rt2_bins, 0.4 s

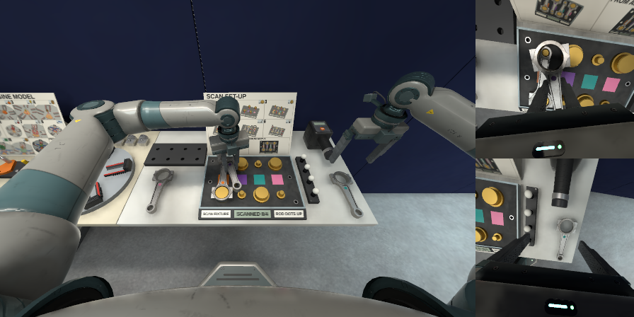R 505 -418 154, 0 0 -100, 0 -100 0, 128. L 523 28 79, -1 0 -100, 28 -96 0, 32. Base. Head 0 50. Camera 133 -2 602, 64 0 -77, 0 -100 0

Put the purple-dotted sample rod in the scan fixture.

0 128 128 128 128 128 128 0 131 105 113 128 127 98 211 128 128 128 128 128
